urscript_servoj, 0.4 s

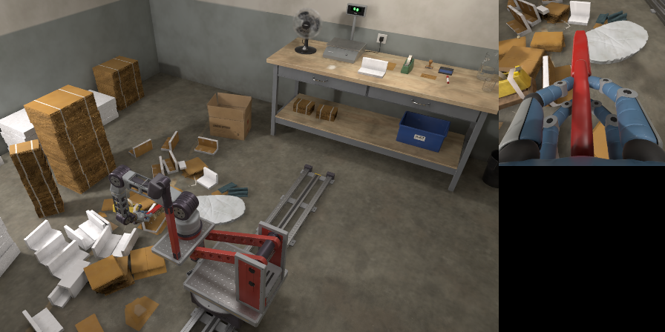R joints -7 74 101 99 -53 83, 772 -139 261, 2 -79 -62, -100 -3 1, 15, tips 18 -16 146, 18 15 146, -18 4 145, -18 -5 146. Torso joints 26. Base. Camera -793 1151 2169, 39 -69 -61, -87 -50 0
servoj([-0.1202, 1.2873, 1.7715, 1.7322, -0.9189, 1.4552])
rq_move(225)
set_thumb([0.018, -0.016, 0.146])
set_index([0.018, 0.015, 0.146])
set_middle([-0.018, 0.004, 0.145])
set_ring([-0.018, -0.005, 0.146])
set_torso([0.026])
set_base([0.000, 0.000, 0.0000])

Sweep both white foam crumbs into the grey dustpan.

servoj([-0.0443, 1.2980, 1.9223, 1.2764, -0.9524, 1.6531])
rq_move(255)
set_thumb([0.018, 0.014, 0.129])
set_index([0.018, -0.026, 0.120])
set_middle([-0.018, -0.033, 0.115])
set_ring([-0.018, 0.032, 0.116])
set_base([0.000, 0.000, -0.0002])
